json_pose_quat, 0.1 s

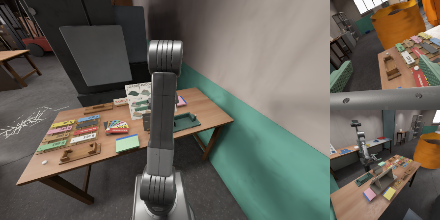R 464 109 276, -14 99 -7, 94 11 -33, 110. Base. Camera -84 -9 690, 76 -7 -64, -10 -100 0
{"arm": {"position": [0.464, 0.109, 0.276], "rotation": [0.583, -0.567, -0.462, -0.354], "gripper": 0.110}, "base": [0.000, 0.000, 0.000]}

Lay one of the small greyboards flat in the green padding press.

{"arm": {"position": [0.464, 0.108, 0.276], "rotation": [0.583, -0.567, -0.462, -0.355]}, "base": [-0.003, -0.057, 0.000]}
